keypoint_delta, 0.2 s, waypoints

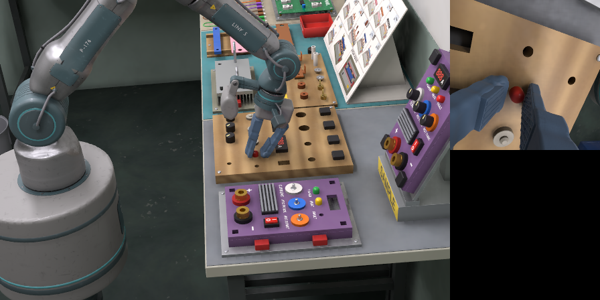R -3 989 1523, -32 95 -2, -95 -32 -3, 19. Base. Camera 1827, -4 54 84, 100 7 0

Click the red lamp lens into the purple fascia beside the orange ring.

R501505500485495499510503500 B500500500
